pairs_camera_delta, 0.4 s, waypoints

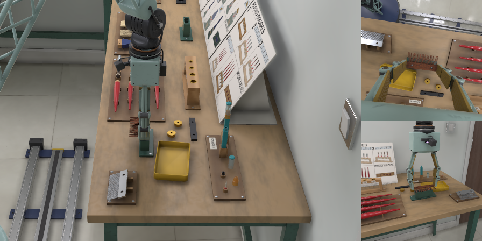R -111 4 1828, -5 82 57, -5 -57 82, 109. Base. Camera 1136, 5 -82 -57

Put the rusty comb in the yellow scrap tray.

position x=+43 y=+11 z=-39 rotation rx=+0.0 ry=-0.2 rz=+0.0 grip=-11 | base forward=+0 left=+0 turn_left=+0.0
